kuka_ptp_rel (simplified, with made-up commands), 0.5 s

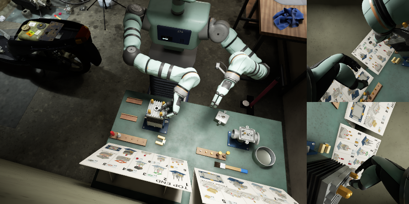R joints 107 12 -74 74 79 -134 79, 595 41 202, 35 -77 -54, 91 41 0, 13, tips 12 22 104, 13 57 106, 6 37 60. L joints 39 64 6 132 84 -93 60, 508 260 242, 41 -13 -90, -86 26 -43, 37, tips 12 -14 105, 17 -64 105, 4 -64 106. Torso joints 184. Base. Camera 933 94 969, -45 -12 -89, -24 97 -1

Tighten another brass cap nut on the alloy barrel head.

R: PTP_REL {A1 -1.69, A2 5.73, A3 0.09, A4 10.04, A5 -6.18, A6 8.55, A7 -8.17}
R: GRIP(12.4)
R: SET_middle({middle_x 0.0, middle_y -1.1, middle_z 1.2})
L: PTP_REL {A1 0.06, A2 0.01, A3 -0.06, A4 0.01, A5 -0.01, A6 -0.03, A7 0.06}
L: GRIP(37.1)
